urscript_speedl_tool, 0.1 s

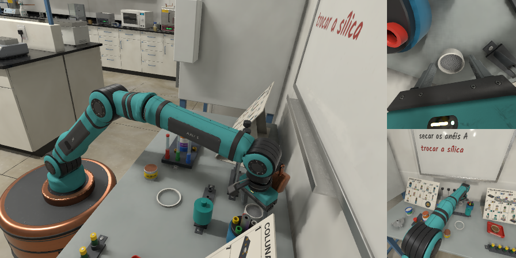R 235 567 510, 12 99 8, -56 0 83, 78. Camera 588, 3 49 87, 100 -7 0

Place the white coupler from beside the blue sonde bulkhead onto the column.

speedl(in_tool([0.000, 0.001, 0.005, 0.00, 0.00, 0.00]), a=5)
rq_move(73)
